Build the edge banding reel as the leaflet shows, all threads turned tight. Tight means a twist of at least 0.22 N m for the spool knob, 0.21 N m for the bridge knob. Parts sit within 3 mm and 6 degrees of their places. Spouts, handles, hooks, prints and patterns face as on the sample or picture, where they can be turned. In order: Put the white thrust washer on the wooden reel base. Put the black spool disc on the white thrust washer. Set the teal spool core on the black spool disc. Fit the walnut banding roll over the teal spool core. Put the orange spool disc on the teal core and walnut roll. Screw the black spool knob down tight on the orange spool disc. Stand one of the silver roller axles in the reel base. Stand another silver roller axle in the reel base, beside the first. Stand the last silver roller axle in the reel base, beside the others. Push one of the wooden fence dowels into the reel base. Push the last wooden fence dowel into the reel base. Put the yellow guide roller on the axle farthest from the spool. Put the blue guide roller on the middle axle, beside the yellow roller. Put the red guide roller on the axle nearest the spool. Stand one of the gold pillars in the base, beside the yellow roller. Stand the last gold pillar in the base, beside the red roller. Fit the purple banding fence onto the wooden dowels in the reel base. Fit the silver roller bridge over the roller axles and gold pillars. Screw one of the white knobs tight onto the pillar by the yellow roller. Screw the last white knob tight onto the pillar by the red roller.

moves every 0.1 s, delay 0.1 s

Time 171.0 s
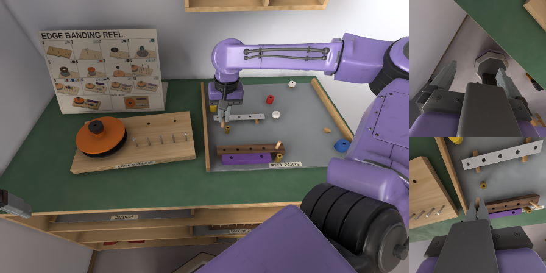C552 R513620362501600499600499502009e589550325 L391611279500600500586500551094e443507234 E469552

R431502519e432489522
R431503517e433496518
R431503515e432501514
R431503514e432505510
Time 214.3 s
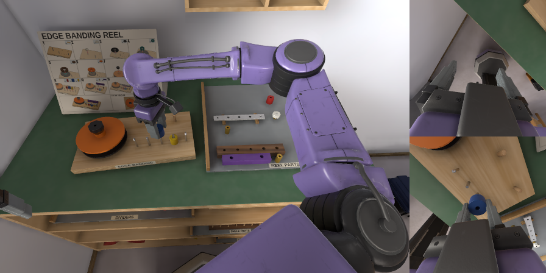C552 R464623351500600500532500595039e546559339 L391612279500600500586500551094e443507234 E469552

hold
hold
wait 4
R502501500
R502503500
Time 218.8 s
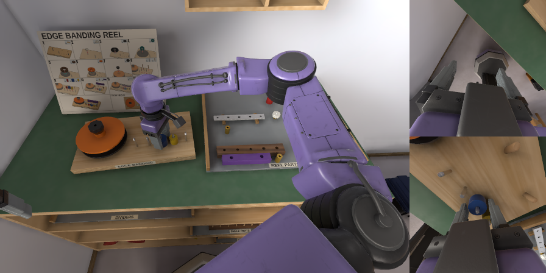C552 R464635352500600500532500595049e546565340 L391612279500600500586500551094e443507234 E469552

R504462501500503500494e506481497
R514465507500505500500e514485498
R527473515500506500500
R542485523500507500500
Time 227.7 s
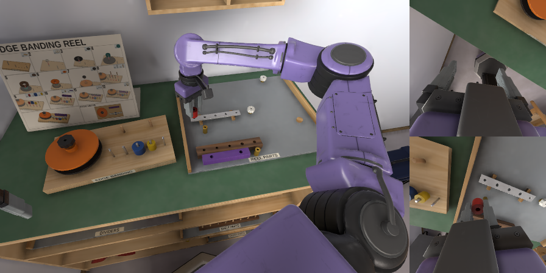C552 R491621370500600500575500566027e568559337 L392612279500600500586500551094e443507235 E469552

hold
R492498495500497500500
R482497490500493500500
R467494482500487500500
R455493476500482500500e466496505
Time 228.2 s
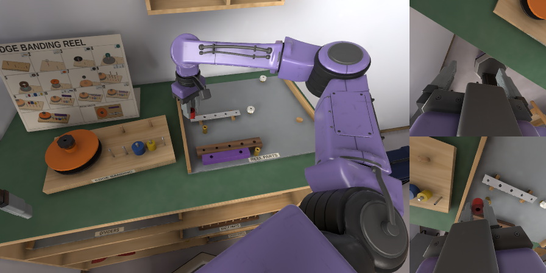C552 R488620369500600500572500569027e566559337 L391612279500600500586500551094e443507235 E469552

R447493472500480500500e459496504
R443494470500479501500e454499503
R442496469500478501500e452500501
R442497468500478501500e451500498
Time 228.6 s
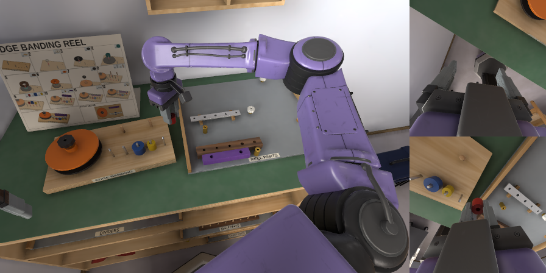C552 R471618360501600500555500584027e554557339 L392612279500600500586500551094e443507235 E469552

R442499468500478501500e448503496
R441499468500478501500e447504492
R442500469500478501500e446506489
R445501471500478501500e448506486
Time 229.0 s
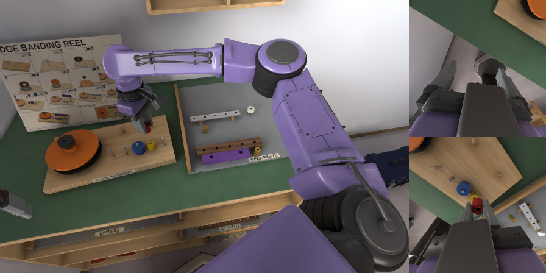C552 R452617350500600500532500595027e537558338 L392612279500600500586500551094e443507235 E469552

R454507475501478501500e456510487
R464512480501479501500e466515490
R478515488501482501500e478514494
R489515495500486500500e489513497
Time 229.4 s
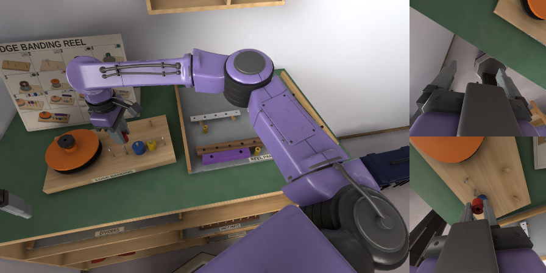C552 R437620342500600500508500600027e522561334 L392612279500600500586500551094e443507235 E469552

R496511499500491500500
hold
hold
hold
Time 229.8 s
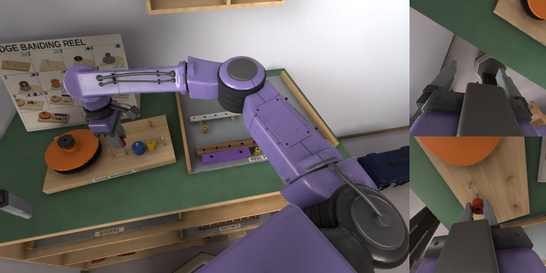C552 R435623341500600500497500600027e518564333 L392612279500600500586500551094e443507234 E469552

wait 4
R501500499
R501501500
R501503500
R501505500
R501506500
R500507500
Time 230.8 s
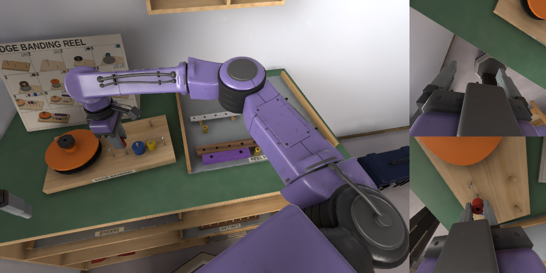C552 R435624341500600500497500600027e519564333 L392612279500600500586500551094e443507235 E469552

R500507500
R500507500
R500507500
R500507500
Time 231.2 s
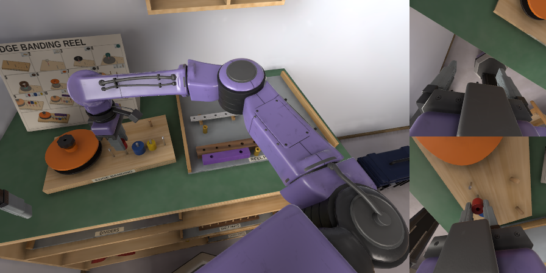C552 R435626341500600500497500600027e519565334 L392612279500600500586500551094e443507235 E469552

R500507500
R500507500
R500507500
R500507500
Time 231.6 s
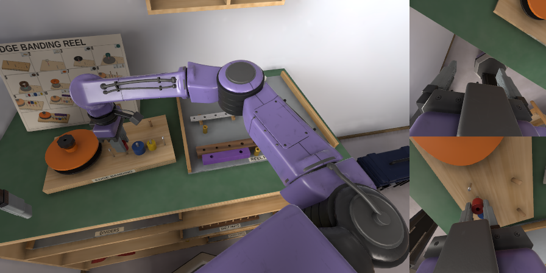C552 R435628341500600500497500600027e518566334 L392612279500600500586500551094e443507235 E469552

R500507500
R500506500
R500506500
R500507500
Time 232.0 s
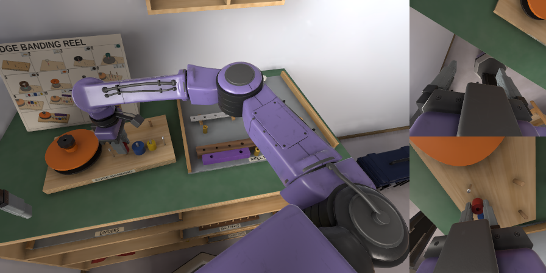C552 R435631341500600500497500600027e518567334 L392612279500600500586500551094e443507235 E469552

R500507500
R500507499
R500507499
R501507500
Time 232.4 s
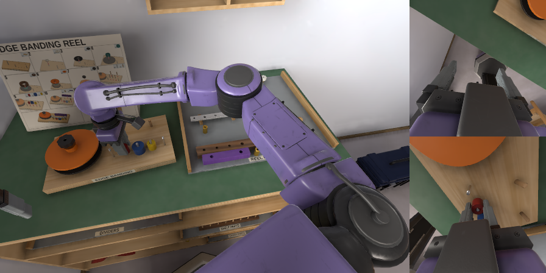C552 R435633342500600500497500600027e518568334 L392612279500600500586500551094e443507235 E469552

R501507500e500507501
R500507500
R500506500
hold
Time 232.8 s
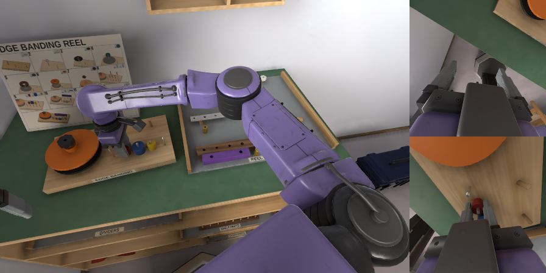C552 R435636341500600500497500600027e518570334 L392612279500600500586500551094e443507235 E469552

hold
hold
hold
R500500500
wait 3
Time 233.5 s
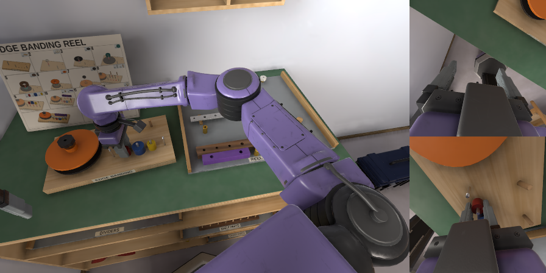C552 R435636341500600500497500600027e518570334 L392612279500600500586500551094e443507235 E469552

R500500500500500500510
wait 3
R500500500
hold
hold
R500491500
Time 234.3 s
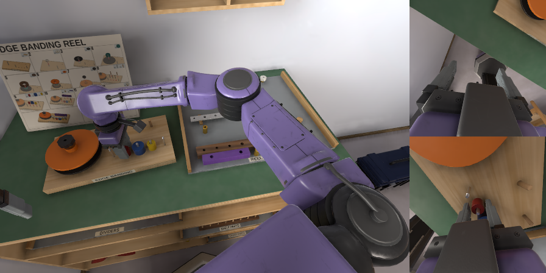C552 R435636342500600500497500600037e518570334 L392612279500600500586500551094e443507235 E469552

R501482500
R503471500500501500500
R508466502500502500496
R521467508500504500500e522482507
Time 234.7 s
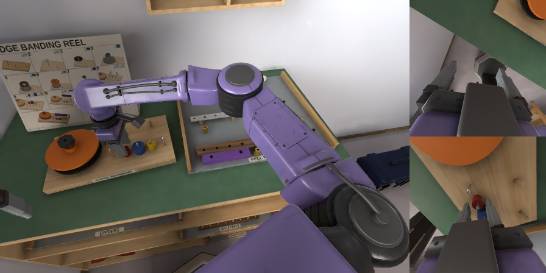C552 R436630341500600500498500600037e519567334 L392612279500600500586500551094e443507235 E469552

R536472515500505500500e536485512
R549480520500505500500e549490515
R557487523499505500500e556492514
R561494525499506500500e559497512
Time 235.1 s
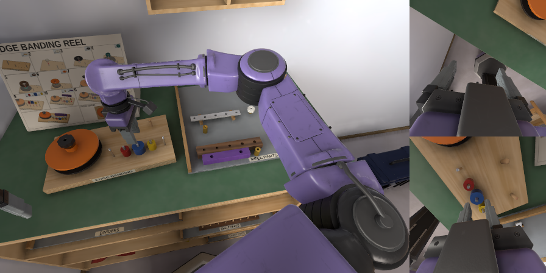C552 R447621346500600501503499600033e529562337 L392612279500600500586500551094e443507234 E469552

R562499525499506500500e560499508
R563502525500506499500e558504505
R563505525500506499500
R563507525500506499500
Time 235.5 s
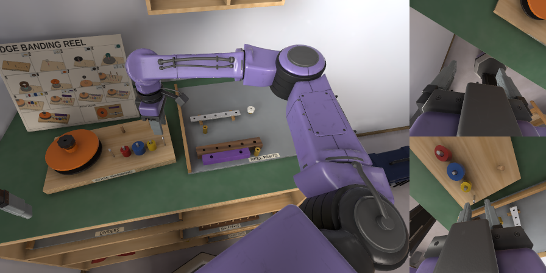C552 R467621354499600500510500600033e548561340 L392612279500600500586500551094e443507235 E469552

R563509526500506499500
R562511525500506499500e553510491
R560513524500506499500e549511489
R552517521500505499500e541512489
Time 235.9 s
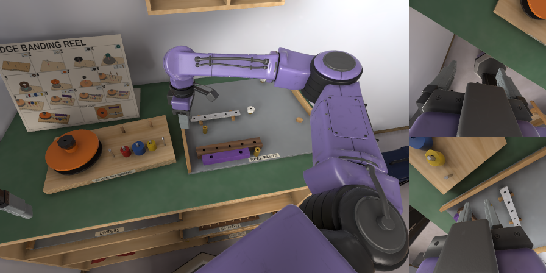C552 R488624362499600501516500599033e566563338 L392612279500600500586500551094e443507235 E469552

R541520516499505500500e530512491
R526520510500505500500
R513518505500504500500
R505512502
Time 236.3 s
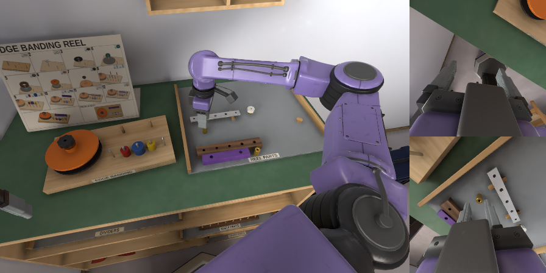C552 R500630367499600500522500598033e578568335 L391612279500600500586500551094e443507235 E469552

hold
hold
hold
hold
R500506500
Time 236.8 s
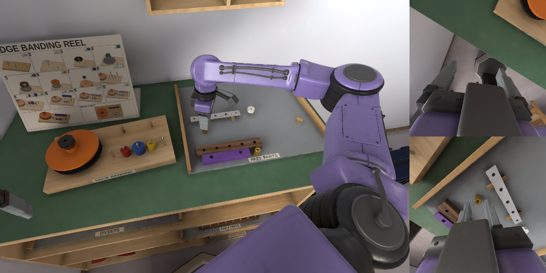C552 R501632368500600500523500597033e579569335 L392612279500600500586500551094e443507235 E469552

R500513501
R501518501
R500518501
R500516500
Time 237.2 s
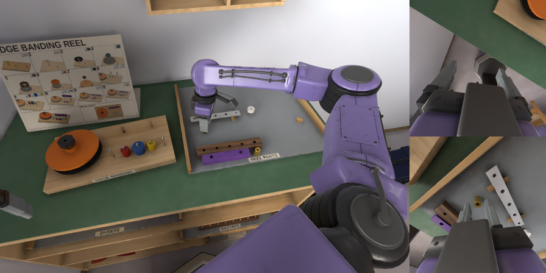C552 R502636368500600500523500597033e578570335 L392612279500600500586500551094e443507235 E469552

R500513499
hold
hold
R500501500
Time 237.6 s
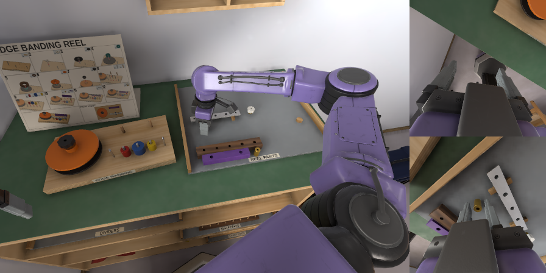C552 R502640368500600500523500597033e578571335 L392612279500600500586500551094e443507235 E469552

R500500500500500500467
hold
hold
hold
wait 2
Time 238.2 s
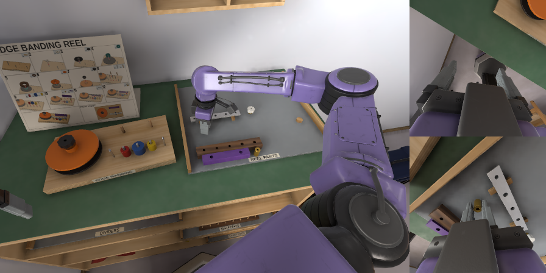C552 R502640368500600500523500597017e578571335 L392612279500600500586500551094e443507235 E469552

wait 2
R497490499500499500500
R492479496500498500500
R478468489500497500500e488491504
R464464481500495500500
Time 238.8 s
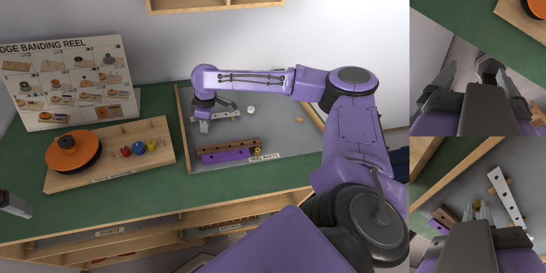C552 R501638367499600500522500597017e577570335 L391612279500600500586500551094e443507235 E469552

R451464474500494500500
R444467471500494500500
R442471470500494500500e452483508
R443475470500494500500e452484505
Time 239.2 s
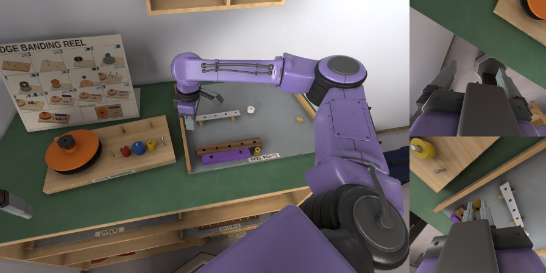C552 R487626361500600500517500599017e568565338 L392612279500600500586500551094e443507235 E469552

R450482473500494500500e455490503
R459491478500494500500e464494501
R474501486500495500500e476501501
R486509492500496501500
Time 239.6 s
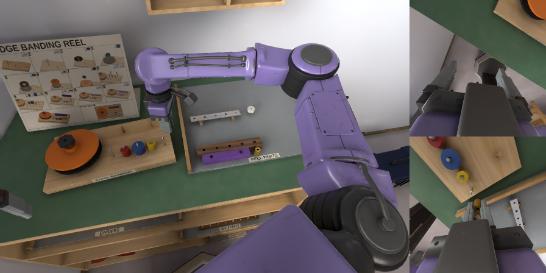C552 R470619352500600500510500600017e553560340 L392612279500600500586500551094e443507235 E469552

R495509497
hold
hold
hold
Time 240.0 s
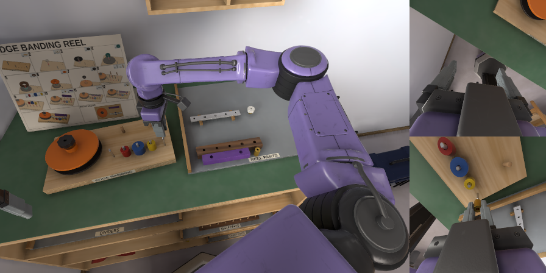C552 R466622350500600500506500600017e550562340 L391612279500600500586500551094e443507235 E469552

hold
hold
R500500500
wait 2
R500500500
R500501500
R501503501
R501505501
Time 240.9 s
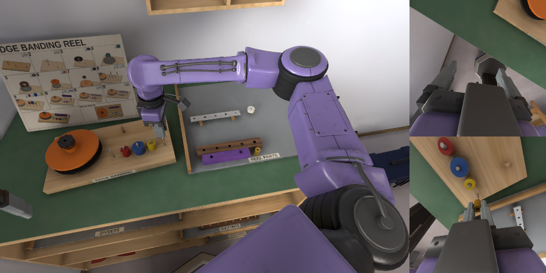C552 R466622350499600500506500600017e550562340 L392612279500600500586500551094e443507235 E469552

R500506500
R500507500
R500507500
R500507500
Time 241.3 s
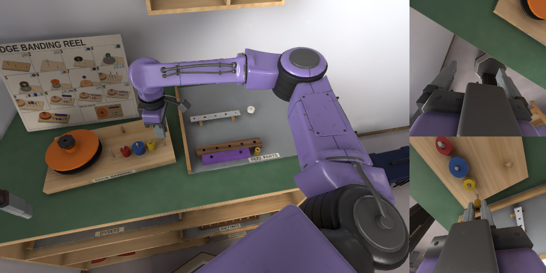C552 R466624350499600500506500600017e550563340 L392612279500600500586500551094e443507235 E469552

R500507500
R500507500
R500507500
R500507500
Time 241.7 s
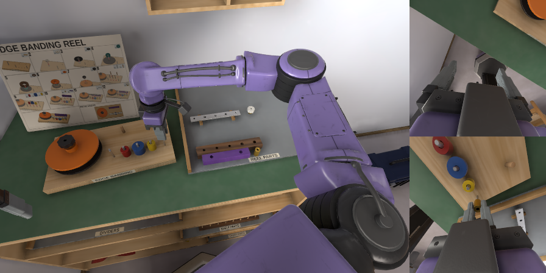C552 R466627350499600500506500600017e550564340 L392612279500600500586500551094e443507235 E469552

R500507500
R500507500
R500507500
R500507500
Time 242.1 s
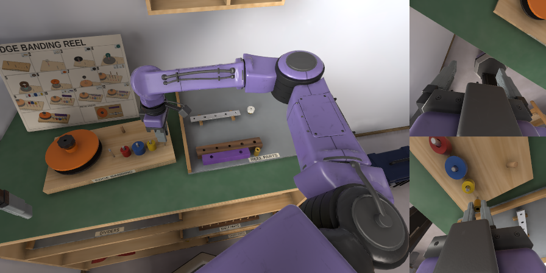C552 R466629350499600500506500600017e549565341 L392612279500600500586500551094e443507235 E469552

R500507500
R500507500
R500508500
R500508500
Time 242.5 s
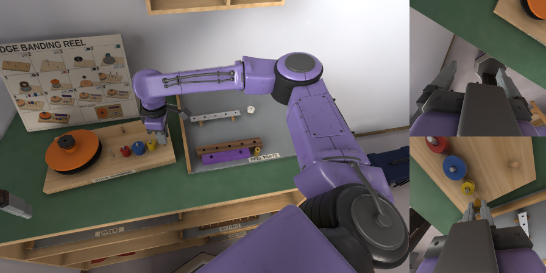C552 R466631350499600500506500600017e549566341 L392612279500600500586500551094e443507235 E469552

R500508500e498508501
R500507500
R500507500
R500507500
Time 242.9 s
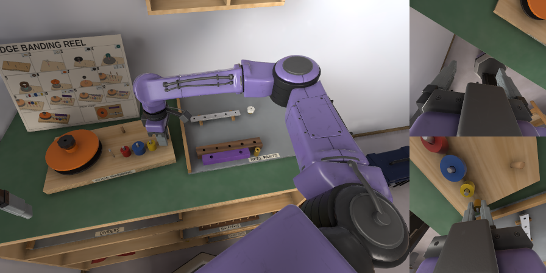C552 R466634350500600500506500600017e549568341 L391612279500600500586500551094e443507235 E469552

R500505500
R500503500
hold
hold
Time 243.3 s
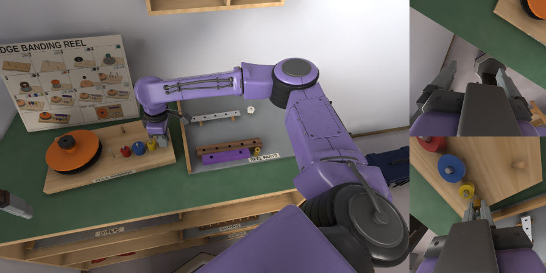C552 R466636350499600501506500600017e549569341 L391612279500600500586500551094e443507235 E469552

R500502500500500499510
hold
hold
hold
hold
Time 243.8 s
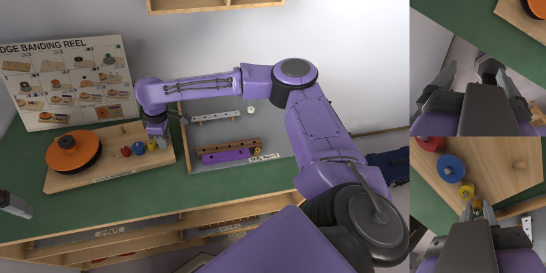C552 R466637350500600500506500600027e549569341 L392612279500600500586500551094e443507235 E469552

hold
R500490500
R501481499500501500500
R509474499500508500500
R521474498500516500500
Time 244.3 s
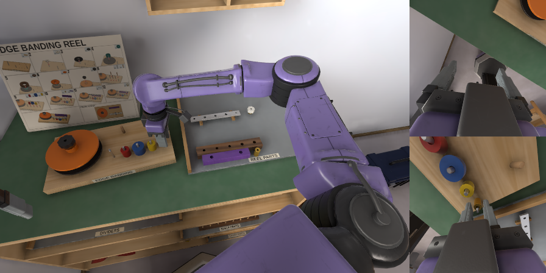C552 R466633350500600500507500600027e549567341 L392612279500600500586500551094e443507235 E469552

R538480496499522500500e539488496
R553487495499524500500e553493493
R563493494499525500500e562498489
R568497494500525500500
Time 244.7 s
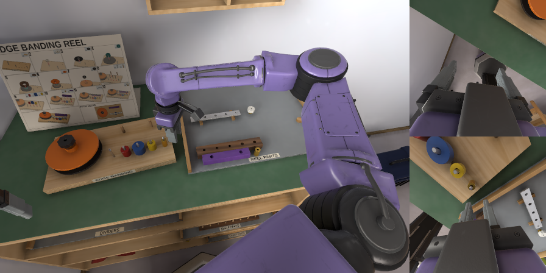C552 R479626349500600500530500595027e560563340 L392612279500600500586500551094e443507235 E469552

R570499493500526500500
R570499493500526499500
R570500493499526499500
R570500493499525499500
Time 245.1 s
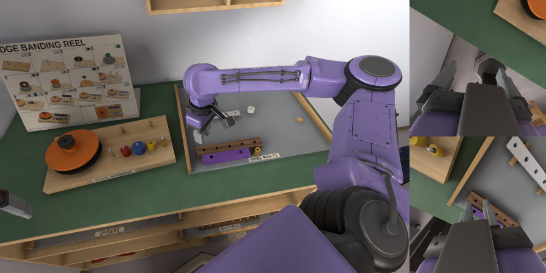C552 R501626347499600501556500583027e581563333 L392612279500600500586500551094e443507235 E469552

R570500493499525499500
R569500493499526499500
R569501492499526499500
R567503493499526499500
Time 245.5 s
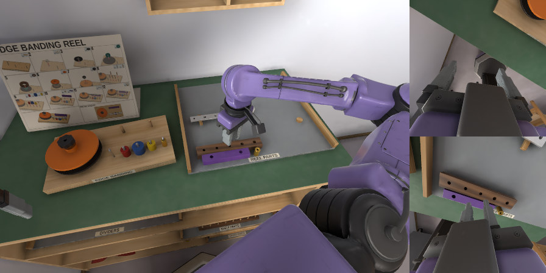C552 R524625345499600500578500563027e601569319 L391612279500600500586500551094e443507235 E469552

R559507494500525499500
R548512495500525499500e525522455
R531515497500525499500
R517516498499525499500
